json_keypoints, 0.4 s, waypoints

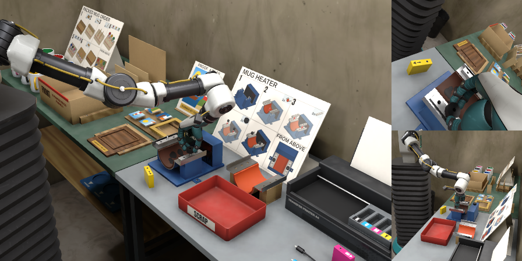R 411 -520 116, 0 0 -100, 1 100 0, 19, tips 15 30 124, 23 65 125, 6 62 124, -10 43 56, -22 42 50. Base. Camera -768 -1303 952, 74 48 -48, 54 -84 0
{"arm": {"points": [410.8, -520.1, 235.8, 410.6, -539.2, 115.7, 410.9, -500.3, 115.8], "thumb": [14.9, 29.7, 123.6], "index": [23.0, 64.8, 125.0], "middle": [5.6, 62.5, 123.8], "ring": [-10.4, 43.3, 55.9], "little": [-22.1, 42.0, 50.5]}, "base": [0.0, 0.0, 0.000]}

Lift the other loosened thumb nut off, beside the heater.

{"arm": {"points": [410.6, -519.5, 244.1, 409.1, -531.9, 124.1, 412.4, -508.0, 124.1], "thumb": [18.9, 48.5, 117.6], "index": [22.2, 54.8, 122.0], "middle": [5.4, 58.5, 122.0], "ring": [-10.7, 42.8, 55.6], "little": [-21.7, 42.0, 50.4]}}
